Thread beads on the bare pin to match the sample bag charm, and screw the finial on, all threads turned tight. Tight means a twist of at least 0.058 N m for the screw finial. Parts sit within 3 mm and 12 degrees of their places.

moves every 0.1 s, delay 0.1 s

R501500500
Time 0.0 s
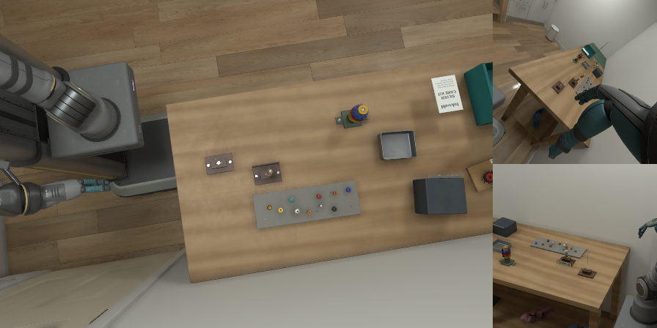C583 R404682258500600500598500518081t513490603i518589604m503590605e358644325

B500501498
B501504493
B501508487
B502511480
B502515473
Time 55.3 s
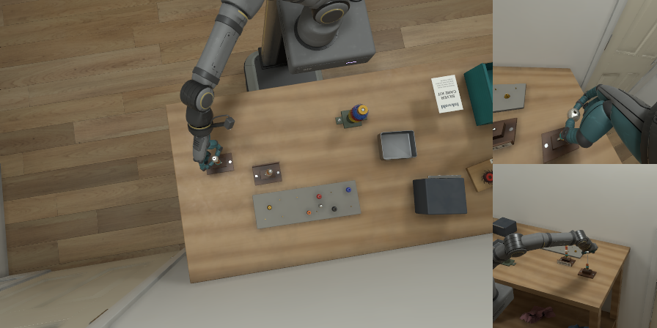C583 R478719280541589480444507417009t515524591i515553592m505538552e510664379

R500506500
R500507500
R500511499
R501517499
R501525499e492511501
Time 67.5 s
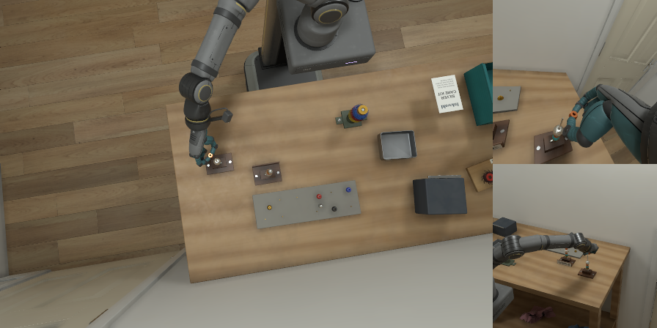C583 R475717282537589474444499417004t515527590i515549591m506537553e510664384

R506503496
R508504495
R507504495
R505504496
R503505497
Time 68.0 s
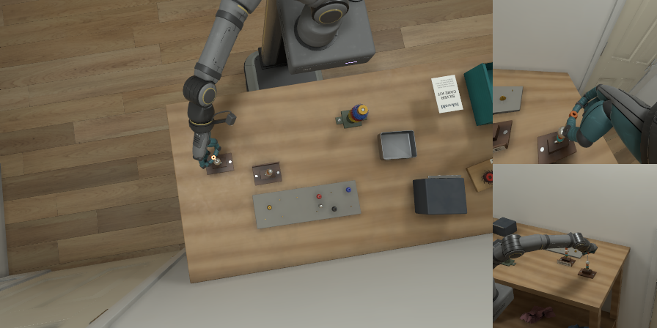C583 R477719280537589474444499417004t515527590i515549591m506537553e510664383

R502506498
R501506499
R501506499
R500507500e495505502
R500513500
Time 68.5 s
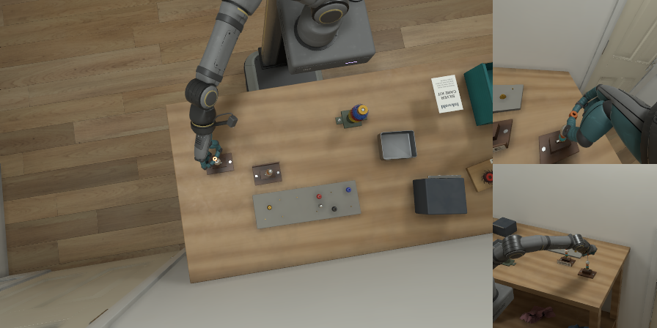C583 R477721280537589474444499417004t515527590i515549591m506537553e510664382

R500519500
R500523500
R501522499t501504499i501495498
R501515499t500502499i500498499
Rt500499500i500501500
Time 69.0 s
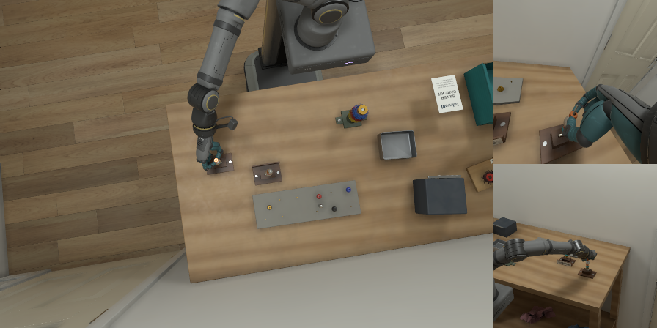C583 R477730280537589474444499417004t515527590i516549592m506537553e507668382

R500501500t500499500
Rt500498500i500502500
Rt500497500i500502499
Rt499495500i499506500m500500501
Rt500497500m500499505
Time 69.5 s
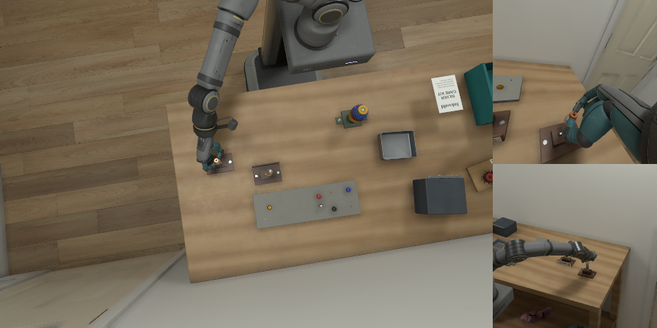C583 R477731280537589474444499417008t514524590i515551591m506537553e507668382

Rt500499500m500499506
Rm500499506
Rt500501500m500500505
hold
hold
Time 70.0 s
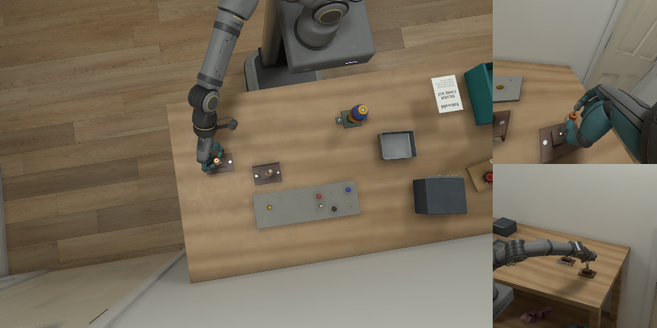C583 R477731280537589474444499417012t514522590i514556592m506536561e507668382

R500489500
R500478500t500499500i500501500
R501468500
R504465498
R516467495500499500500
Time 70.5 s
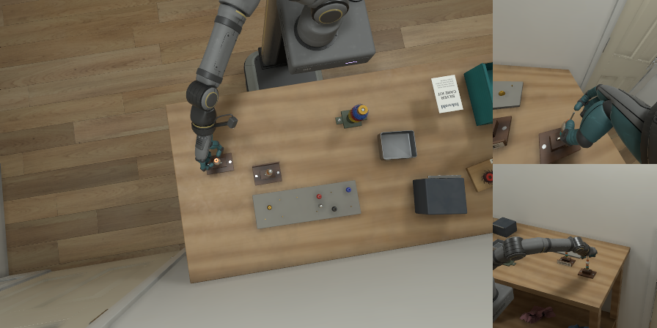C583 R477723280537589474444499417013t514522590i514557592m506536562e508666383

R531472490500498500500
R546479486500497500500
R556484483501496500500
R562490481501496499500
R563496480500496499500
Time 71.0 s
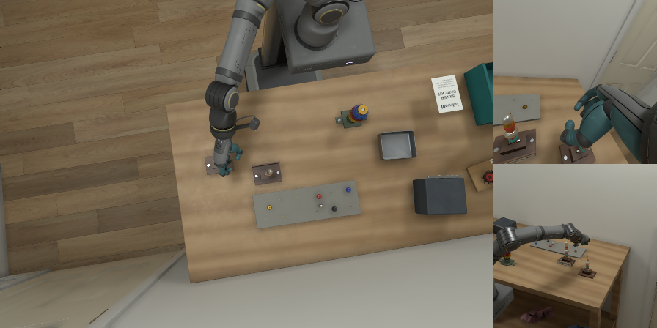C583 R494712275538589475447499415013t514521590i514557592m506536562e516658382

R563502480500497500500
R563507480500497500500
R562512480500496500500
R560517480500496500500
R558524481500496500500
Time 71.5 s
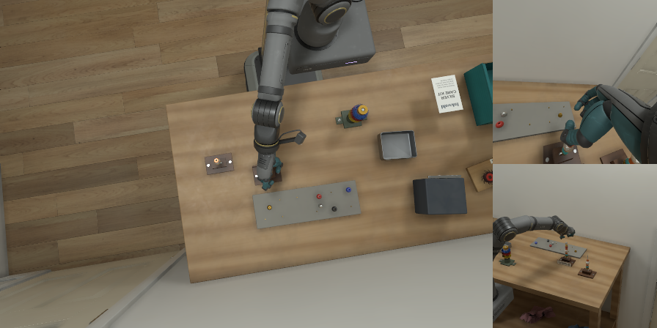C583 R523715266539589478452499412013t514521590i514557592m506536562e527652375

R556530481500497500500
R552536482500497500500
R548541483500497500500
R541544485500496500500
R534544486500497500500
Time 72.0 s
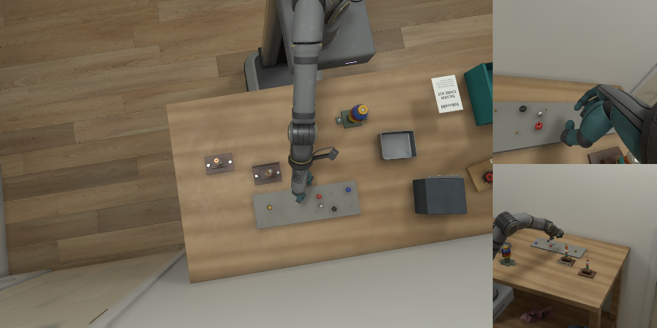C583 R547730258541589480456500410013t514521590i514557592m506536562e535653363

R524536490500498500500
R516526494
R507514497500499500500
hold
hold
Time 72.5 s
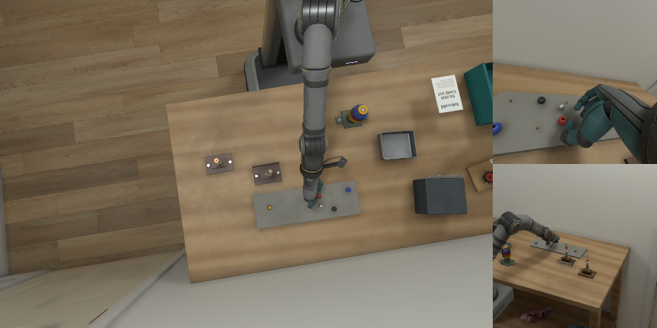C583 R556743254541589481459500409013t514521590i514557592m506536562e540658353

hold
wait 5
R502504499
R504509498
R506514497
R507515496
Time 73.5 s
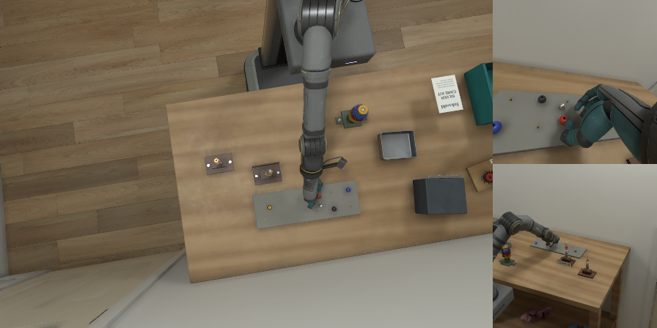C583 R556744254541589481459500409013t514521590i514557592m506536562e540659352

R507514497
R506511498
R503506499
hold
hold
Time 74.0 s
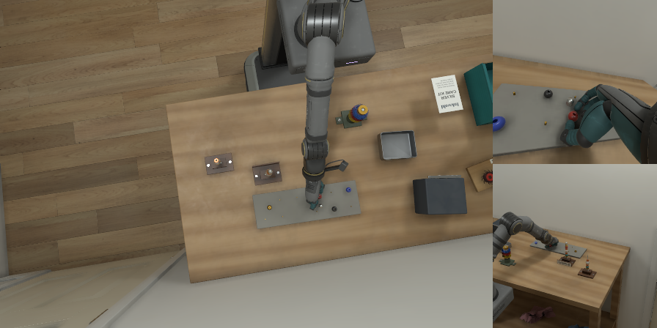C583 R559750253541589481459500409013t514521590i514557592m506536562e543662348

hold
Rt501505500i501495500
hold
Ri500495500
Ri500495500
Rt500497500i500499499
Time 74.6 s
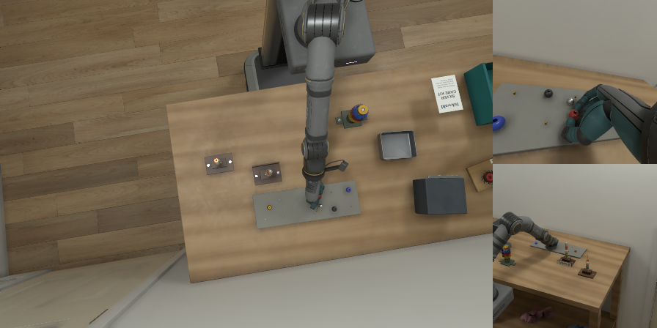C583 R559750253541589481459500409007t515525591i515553592m506536562e543662348

Rt500500499i501497498
Rt500503498i501496497m500500497
Rt500505498i501495498
hold
Rt500506498i500495499m500500497
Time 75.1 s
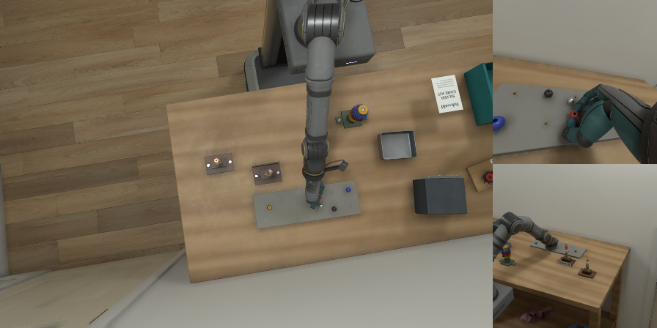C583 R559750253541589481459500409006t515525590i515550591m506537559e543662348

hold
Ri501495498m500500497
Rt501506498i501494498m500500497
hold
R500496500
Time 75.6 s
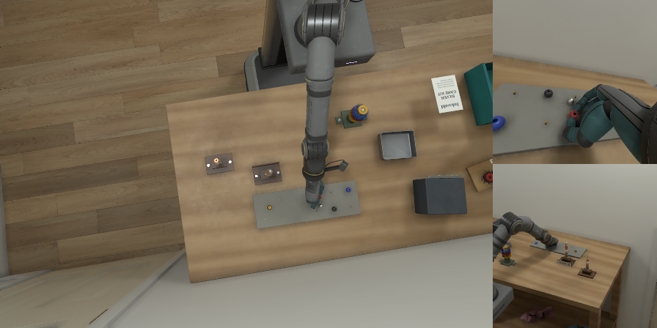C583 R559750253541589481459500409005t514526590i515550592m506537555e543662348

R500490500m500501498
R499481500
R497471501501501500500
R491462503501502499500
R483454506501502499500e487484524
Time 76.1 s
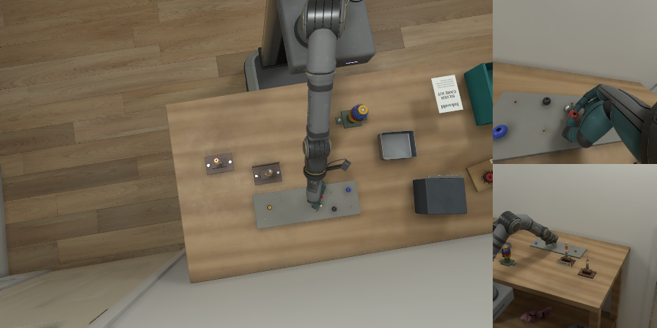C583 R558743253541589481459500409005t515526590i515550592m506538553e543659351

R473452509501503499500e482485528
R465453512
R458459514501503500500
R453465516502503500500
R450471517502503499500
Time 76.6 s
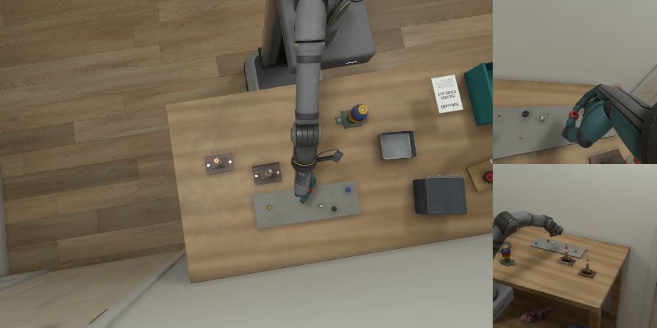C583 R544723258541589481455502411005t515526590i515550592m506538553e536653363

R447476518502502499500
R445480518501502499500
R444484518501503499500
R444488519501503499500
R443491519502503499500
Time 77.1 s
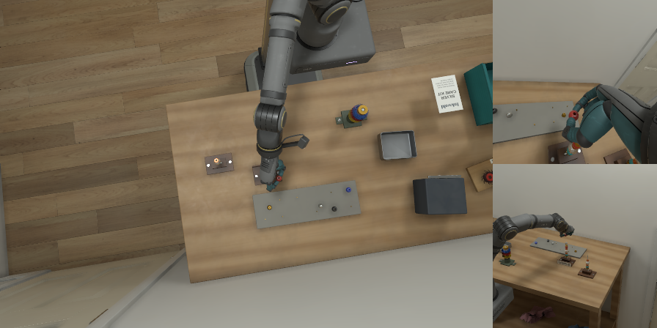C583 R520713266541589481451504413005t515526590i515550592m506538553e528652373

R443494520
R442497520502503500500
R443500520501503500500e478514509
R443503519501503500500
R445507519501503499500
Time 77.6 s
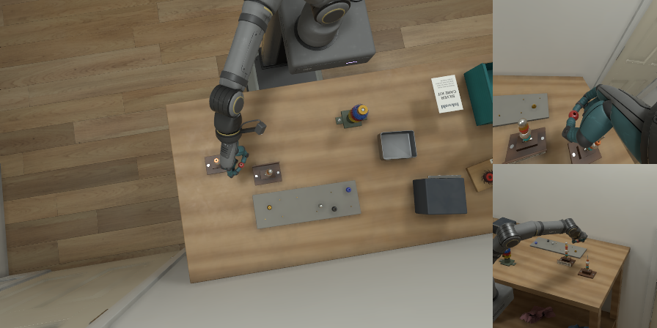C583 R494711275541589481447507415005t515526590i515550592m506538553e520656378

R450511517502503499500
R461514513
R474515508501502500500
R487511504
R495506502
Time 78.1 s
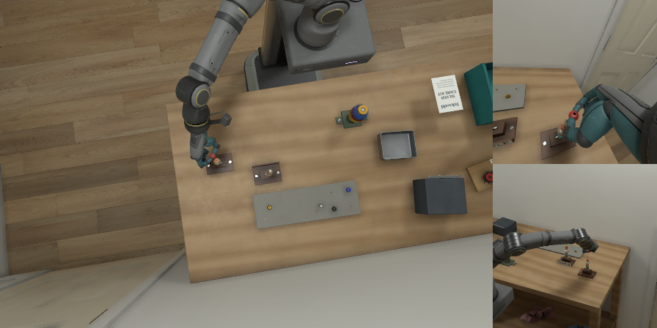C583 R476716282542589481444509417005t515526590i515550592m506538553e511664379

hold
hold
hold
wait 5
R503502497
R506503495
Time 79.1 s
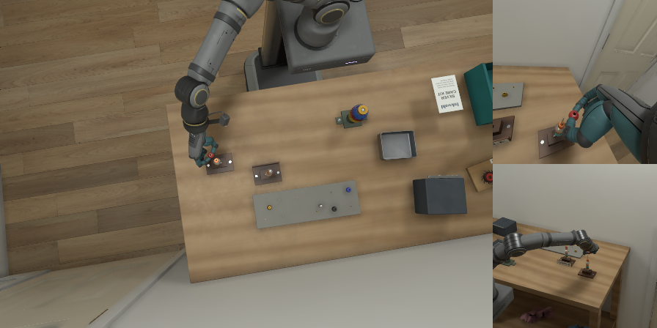C583 R475717282541589481444508418005t515526590i515550592m506538553e511664379

R507504494
R507504495
R506505496
R504505497
R502505499
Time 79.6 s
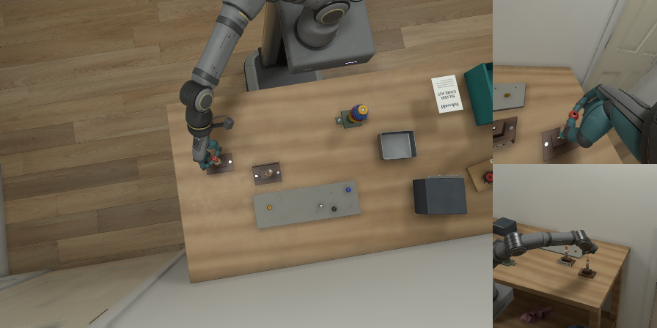C583 R478719280541589481444509418005t515526590i515550592m506538553e511664378

R501505500
R500506500
R500507499
R501511499
R501514499
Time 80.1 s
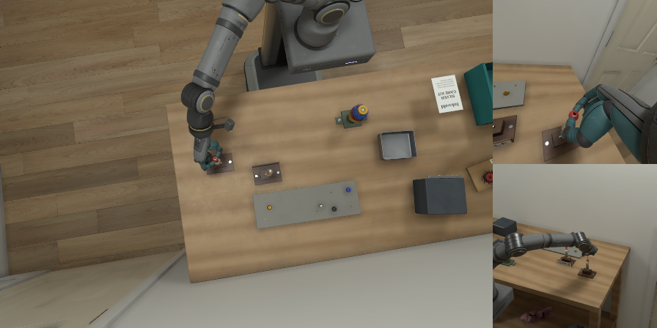C583 R478722280541589481444509418005t515526590i515550592m506538553e511665378

R501516500
R500515500t501505498i501496498
R500510500t500502499i500498499
Rt500499500i500501500
Rt500498500i500501500
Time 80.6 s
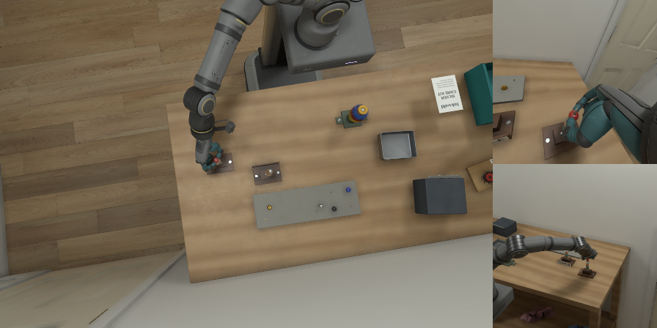C583 R478728280542589481444509418006t515526590i515550592m506538553e509666378

Rt500498500i500502500
Rt500497500i500502499
Rt499494501i499507500m500500501
Rt499496500i499506500m500499505
Rt499499500m500500505
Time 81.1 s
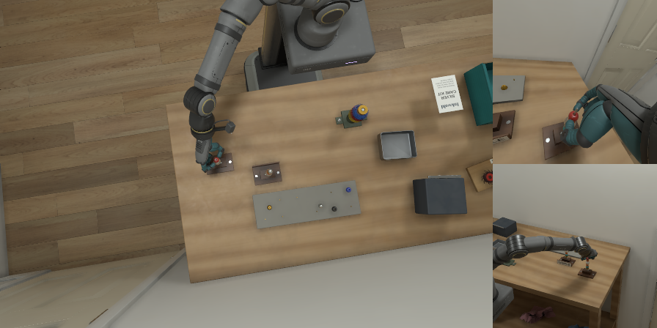C583 R478728280541589481444509418014t514520591i515555592m506538554e509666378

Rt500502500m500500505
Rm500500505
hold
hold
R500490499
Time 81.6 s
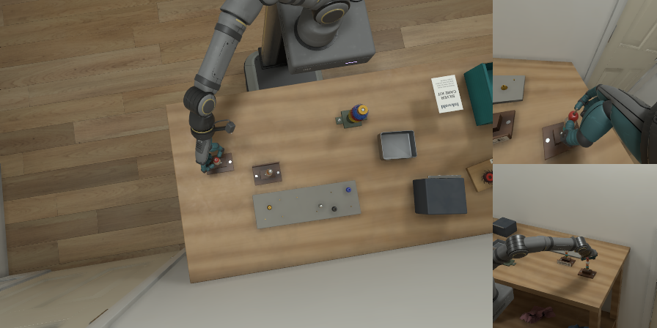C583 R478728280541589481444508418014t514521591i514558592m506537561e509666378

R500481499i500499499m500500501
R502473498i500499500
R505473496501500501500i500499500
R515478488502501504500
R526486478504503507500
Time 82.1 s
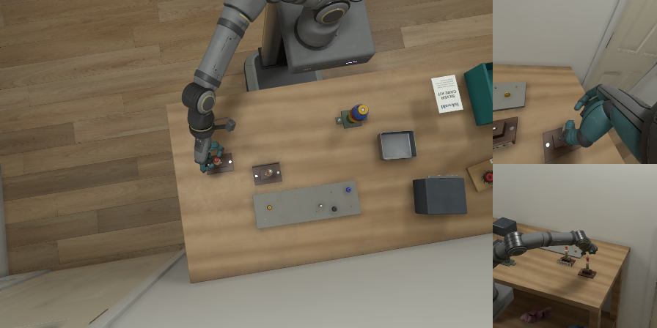C583 R479719279541589481444509418013t514522591i514557592m506537562e511664377

R537494468505503509500
R543500462506504510500
R546506460506504511500e529495467
R546510460506504512500
R545516461506504512500
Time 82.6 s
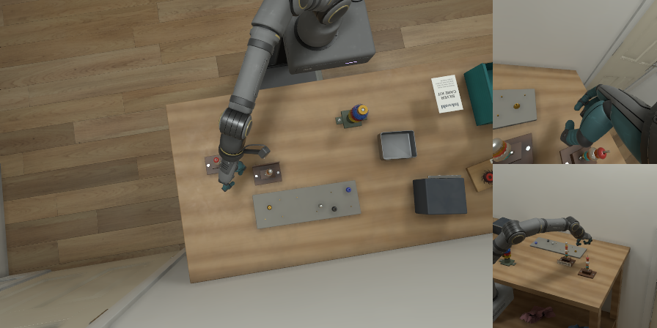C583 R495719264527596487438507422013t514522591i514557592m506537562e523659366

R544521462506504511500
R542528464505504511500
R539533467505504511500
R531538473505504511500
R523540480505503510500
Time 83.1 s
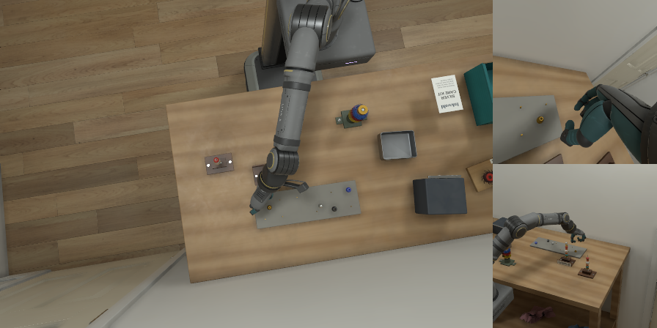C583 R513730249510599495433503426013t514522591i514557592m506537562e536664349

R514534489504502508500
R507525495502502505500
R502514499501501503500
hold
R500501500
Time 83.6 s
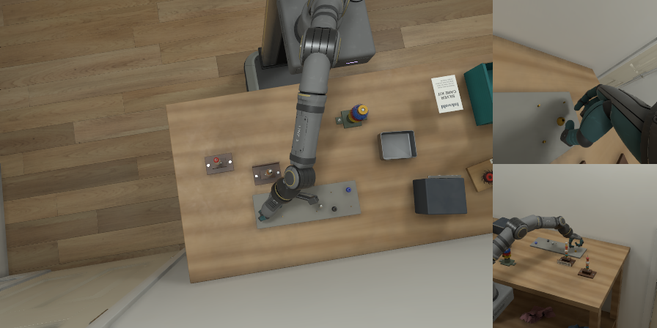C583 R518743245500600500430500428013t514522591i514557592m506537562e543672340

hold
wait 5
R500505500
R500511500
R500516500
R500517500
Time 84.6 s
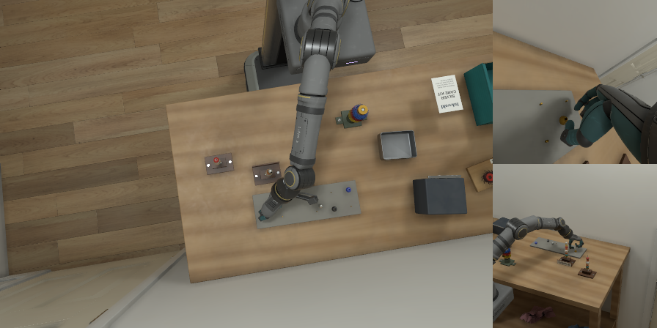C583 R518745245500600500431500428013t514522591i514557592m506537562e543673340

R500515500
R500512500
R500507500
hold
hold
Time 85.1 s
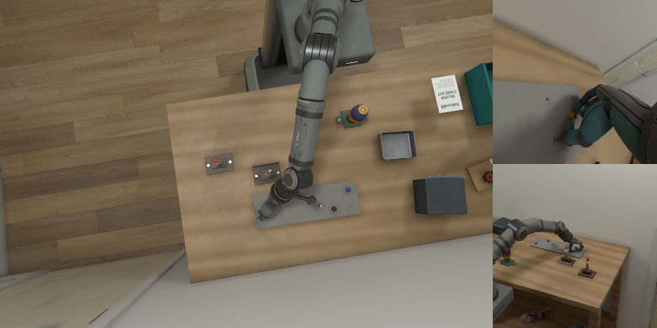C583 R518750244500600500431500428013t514522591i514557592m506537562e544675338

Rt500502500i500497500
Rt501505500i501495500
hold
Ri501495500
Ri500495500
Ri500495500
Rt500502499i500495500
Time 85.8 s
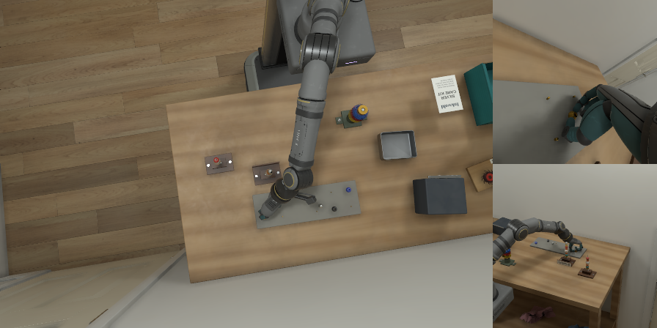C583 R518750245500600500431500428006t515526591i515551592m506537562e544675338

Rt500500499i500499499
Rt500502498i501498498m500500497
hold
Rt501504499i501496499
Rm500500497
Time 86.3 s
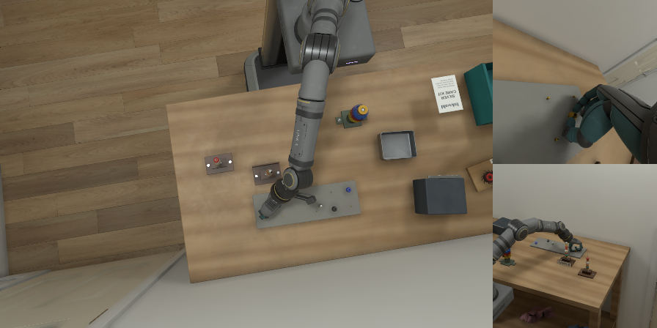C583 R518751245500600500431500428005t515526590i516550591m506537560e544675338

hold
Rm500500497
Rt500504498m500500497
hold
R500500500
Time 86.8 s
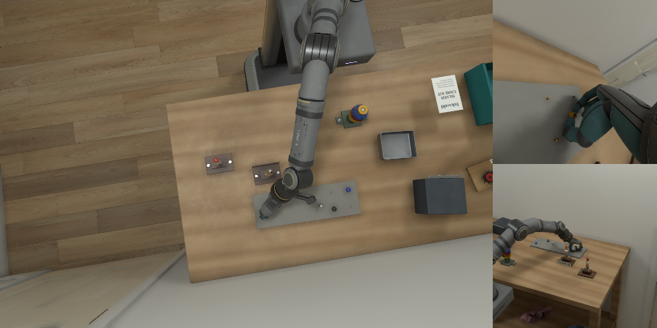C583 R518750245500600500431500428005t515526591i516549592m506537556e544675338

R500494500
R499486500
R496474503500499500500
R490466508500497500500
R481460516500496499500e485475522
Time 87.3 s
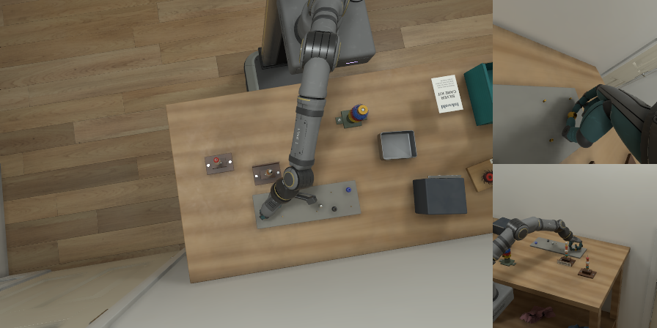C583 R517746245500600500431500428005t515526590i516550592m506537555e543673339

R472458524500496499500e481472528
R465460530500496499500
R461464534500495499500
R459469536501495499500
R457472537501495500500
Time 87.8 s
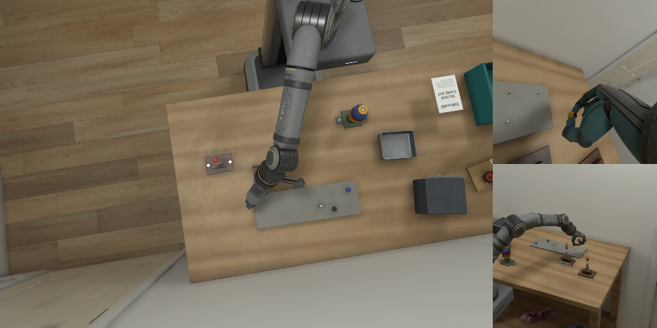C583 R505729255501600500436500424005t515526590i516550592m506537555e536662351

R456476538500495500500
R456479539500496499500
R457484538500496499500
R460488534501496499500
R470495526
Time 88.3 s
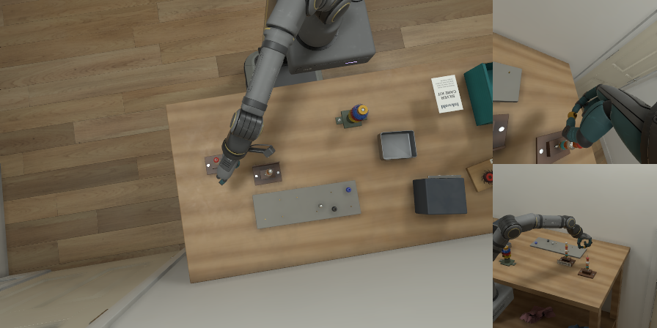C583 R486718273502600500441501419005t515526590i516550592m506537555e529655366

R480500517500498500500
R490502508
hold
hold
hold
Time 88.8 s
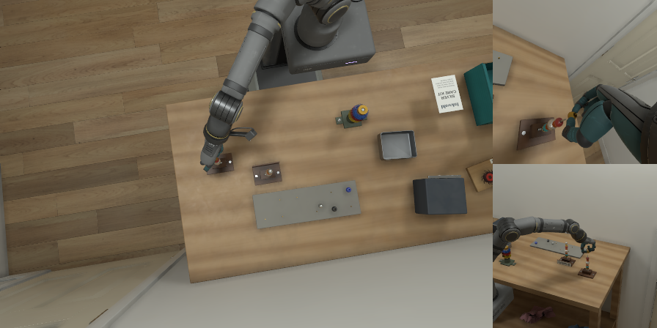C583 R477717280502600500444501417005t515526590i516550592m506537555e526654371

hold
hold
Rt501503499i501495497m500501499
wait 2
R500503500498500501500
R500506500497500503500
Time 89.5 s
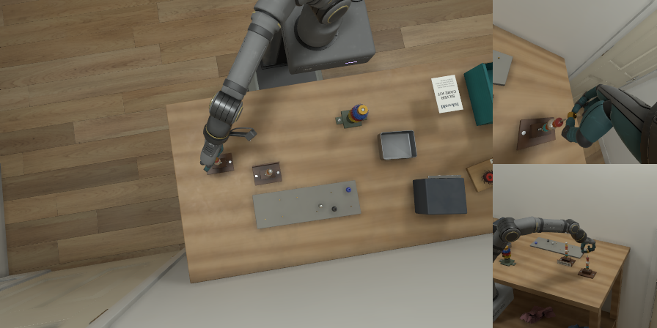C583 R477717280502600500444501417006t515525591i516549591m506538554e526654371

R500508500497500503500
R501507500
R501505500
R501505500
R500506500
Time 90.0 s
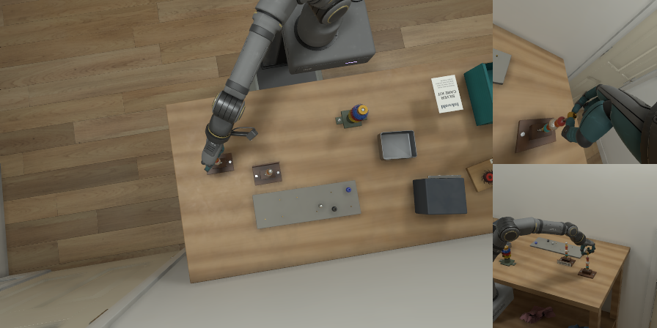C583 R477720280499600497444497417006t515525591i516549591m506538554e527654371

R500507499
R500509499
R500510500
R500508500
hold
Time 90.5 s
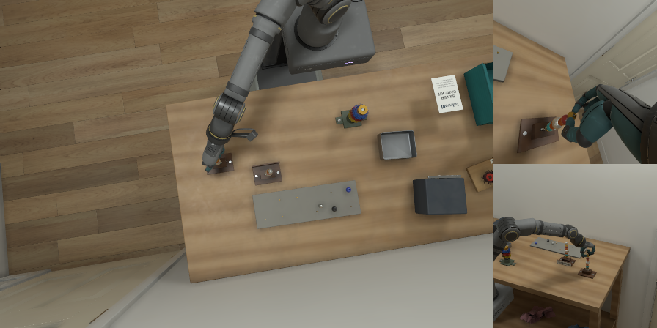C583 R477724280499600497444497417006t515525591i516549591m506538554e526654370

hold
hold
R500500500t500504499i500496498
Rt500501503i499500504
Rt502491510i497513512m500499502
Rt499477514i497530514m500499505
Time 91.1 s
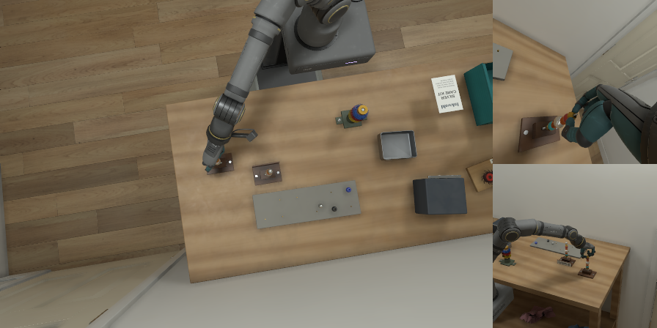C583 R477725280499600497444497417005t515525591i516549592m506538554e526655370

Rt497469510i498534508m500499506
Rt499474504i500527500m500499506
Rt498484499m500500504
Rt499492498
hold
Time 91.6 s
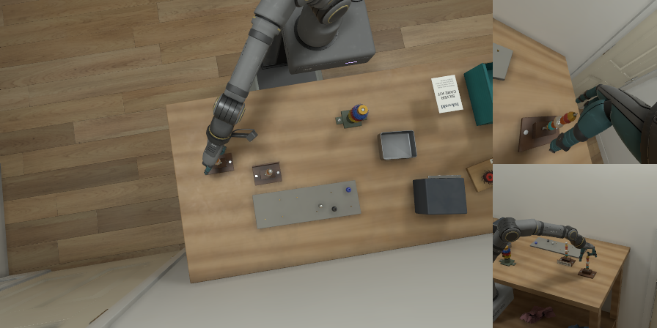C583 R477725280499600497444497417056t514493604i513587604m506536561e526655370

Ri500501500
hold
hold
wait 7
R500490500
R501480500t500508502i500492502
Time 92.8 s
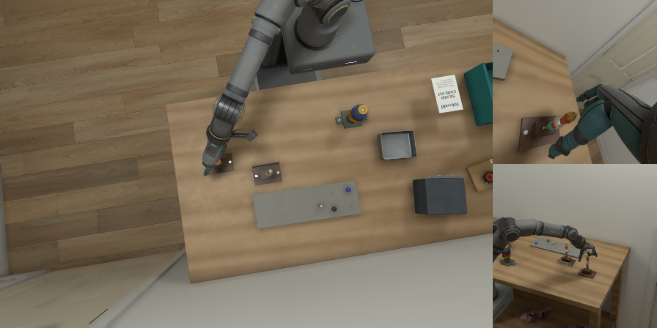C583 R477725280499600497444497417061t513489603i513589604m506537562e526655370

R503470499500499500500t500514502i500487502
R507466497500497500500t500516501i500484501e502495507
R521468490500494500500t500512500i500488500
R535474485501491500500t500510500i500490500
R549483479501489500500t500511500i500488500
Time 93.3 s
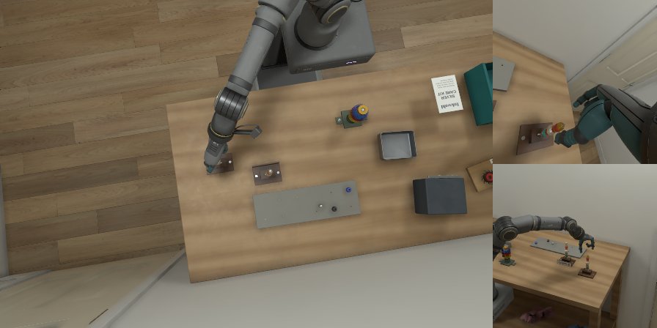C583 R481712279499600497448497415036t513506605i513572605m506537562e527652373

R555490477501488500500t500513500i500488500
R557496476501488500500i500489500
R558499476501488500500t500508500i500494500
R558503476500488499500t500503500
R557506476500488499500t500499500i500498500
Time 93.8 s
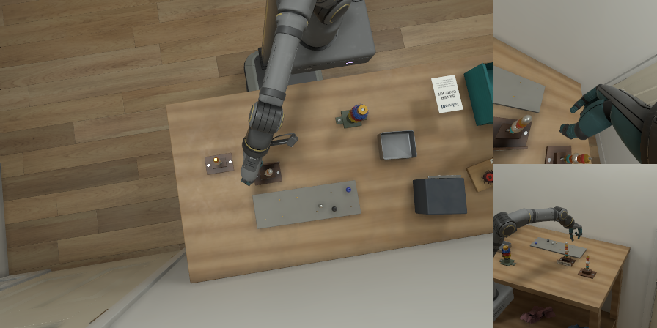C583 R506709268499600498464498407015t513520605i513557606m506537562e533650370

R557509476500488500500t500504499i500494499m500500499
R556510476501488500500t500502500i500499500m499500500
R556513476501488500500i500501500
R555517477501488500500m500500501e504512479
R554521478500488500500
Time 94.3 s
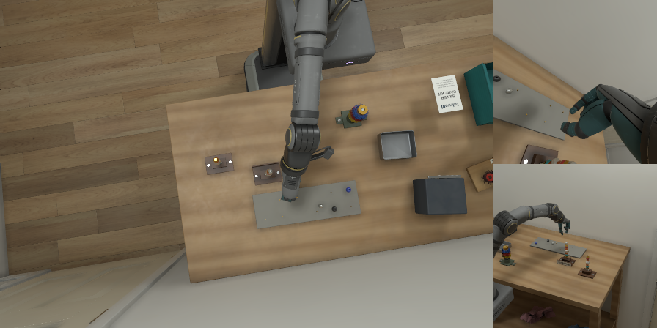C583 R531713258500600499482499402011t513522605i513555605m505537562e537653362

R552524478500488500500
R550529479500488500500
R546535481500488500500
R537540485500489499500
R528541489500490499500
